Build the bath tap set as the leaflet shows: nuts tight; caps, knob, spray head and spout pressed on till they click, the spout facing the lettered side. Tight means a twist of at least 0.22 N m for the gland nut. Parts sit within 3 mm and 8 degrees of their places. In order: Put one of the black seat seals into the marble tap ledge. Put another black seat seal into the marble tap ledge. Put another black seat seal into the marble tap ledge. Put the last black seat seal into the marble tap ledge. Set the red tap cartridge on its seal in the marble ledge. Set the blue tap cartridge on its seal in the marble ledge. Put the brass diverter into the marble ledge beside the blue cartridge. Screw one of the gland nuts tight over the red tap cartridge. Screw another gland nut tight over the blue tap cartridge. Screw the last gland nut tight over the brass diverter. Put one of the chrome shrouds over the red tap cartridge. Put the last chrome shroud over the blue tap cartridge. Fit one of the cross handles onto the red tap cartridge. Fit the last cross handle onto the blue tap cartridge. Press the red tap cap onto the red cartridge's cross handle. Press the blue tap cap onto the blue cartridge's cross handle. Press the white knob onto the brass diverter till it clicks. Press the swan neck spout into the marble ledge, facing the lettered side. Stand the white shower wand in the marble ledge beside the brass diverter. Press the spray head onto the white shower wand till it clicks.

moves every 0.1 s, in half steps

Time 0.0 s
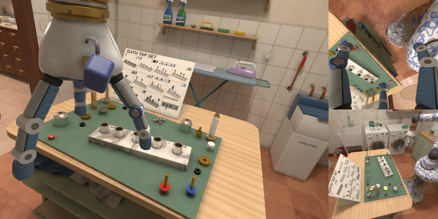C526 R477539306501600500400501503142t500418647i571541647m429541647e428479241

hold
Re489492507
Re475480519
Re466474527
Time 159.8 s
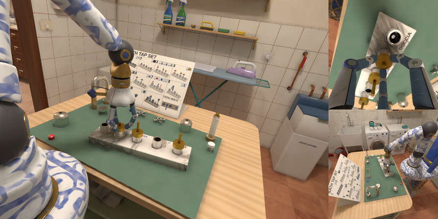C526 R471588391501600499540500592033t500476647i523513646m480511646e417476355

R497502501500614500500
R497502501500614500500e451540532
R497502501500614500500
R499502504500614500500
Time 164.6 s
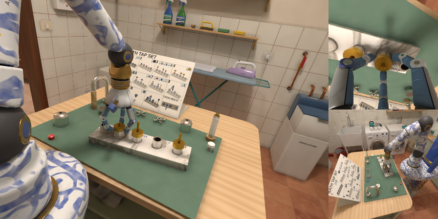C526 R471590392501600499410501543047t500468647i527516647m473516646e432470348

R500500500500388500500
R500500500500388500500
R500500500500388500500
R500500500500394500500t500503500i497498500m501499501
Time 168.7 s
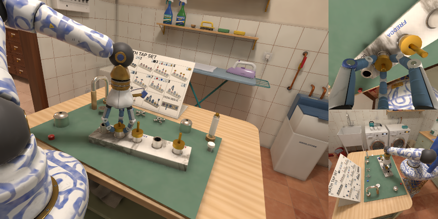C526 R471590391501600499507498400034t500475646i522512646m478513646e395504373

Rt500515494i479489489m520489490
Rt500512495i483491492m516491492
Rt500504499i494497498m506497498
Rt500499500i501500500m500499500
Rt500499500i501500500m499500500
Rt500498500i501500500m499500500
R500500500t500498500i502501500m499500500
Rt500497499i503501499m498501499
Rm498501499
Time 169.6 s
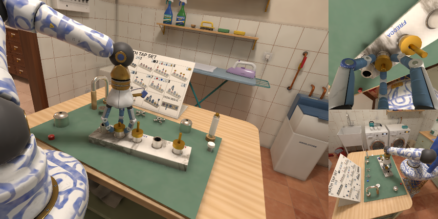C526 R471590392501600499507499400041t500472646i524514647m475515647e395504373

Rt500499500i502501500
Rt500499500
R500500500500492500500t500499501
R500500500500454500500m499500501e504486493
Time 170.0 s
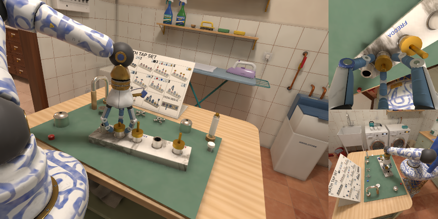C526 R471590392501600499513499401046t500470646i527515647m473515646e395504373

R501498498500414500500t500499501
R501498498500392500500
R500500500500388500500e522456478
R500500500500386500500
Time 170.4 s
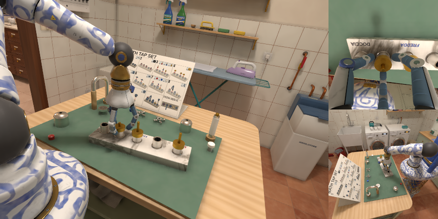C526 R471590392501600499571498430047t500469647i527515647m472516647e399496369

R500500500500388500500
R500498500499388502500e531458475
R500498500499388502500
R500500500500386500500
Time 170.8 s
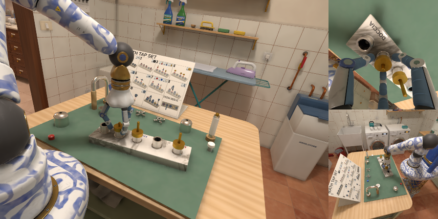C526 R471590392501600499599500514047t500469647i527515647m472515647e406487364

R501500498500386500500e539460471
R500498500500388500500
R500498500500388500500
R500498500500388500500e540470473
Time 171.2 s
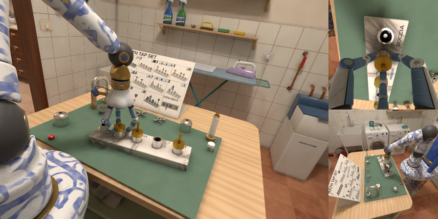C526 R471590392501600500557500582047t500469647i527515647m472515647e415478358

R500500500500388500500
R498500499498388499500
R500500500497386501500e537482476
R500498500499388502500
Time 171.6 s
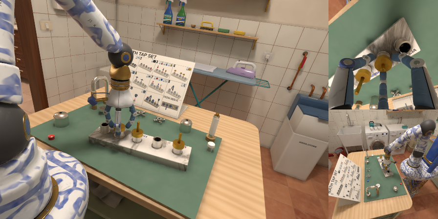C526 R471590392501600499480501598047t500469647i527515647m472515647e423474353

R500498500500388500500
R501498498500388500500e528486484
R500500500500388500500
R500500500499388502500
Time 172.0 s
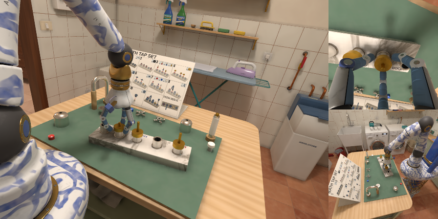C526 R471590392501600499415501553047t500469647i527515647m472515647e430471349

R500500500499388502500
R500500500500386500500e519496487
R500500500500388500500t500499500
R499500497500388500500
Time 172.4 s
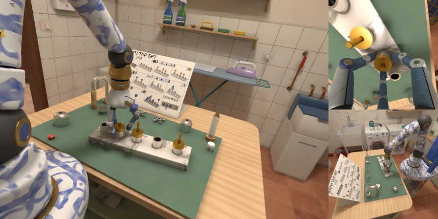C526 R471590392501600499403501474047t500469647i527515647m472515647e435470346

R500498500500396500500t500503500i497499500m503499500
R500498500500432500500t500505500i495498500m505497500
Rt500505500i496497500m505497500
Rt500505500i496497500m505497500
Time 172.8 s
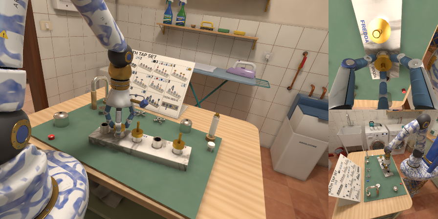C526 R471590392501600499422500438038t500472647i523514647m477513647e438469345

Rt500500499i500499500m505497500
Rt500505498i494496497m506497497
Rt500514494i484491492m516491492
Rt500518493i480489490m519489489
R500500500500508500500
R500500500500544500500t500516494m518489491
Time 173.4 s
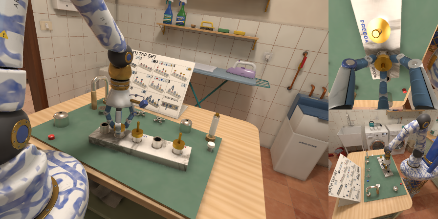C526 R471590392501600499420500440035t500474646i522513646m479512646e438469345

R500500500500586500500i481489491e482504511
R501500498500610500500t500517493i480488490m519488490
R501500498500614500500t500519492i478486488m522487488
R501500498500614500500t500521491i475485486m524486486e477506513
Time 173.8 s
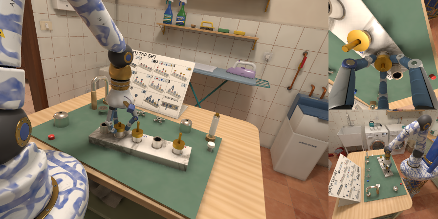C526 R471590392501600500400501505035t500474646i522513646m479512646e434470347

R500500500500612500500t500522490i474484485m526485485
R500498500500612500500
R501498498500614500500m525485485e469510517
R500500500500614500500
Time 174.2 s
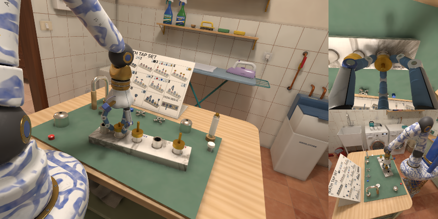C526 R471590392501600499428501569034t500474646i522513646m479512646e428471350

R498500499501612498500
R498498499501612498500e464516520
R498500499500614500500
R500500500500614500500e460524527
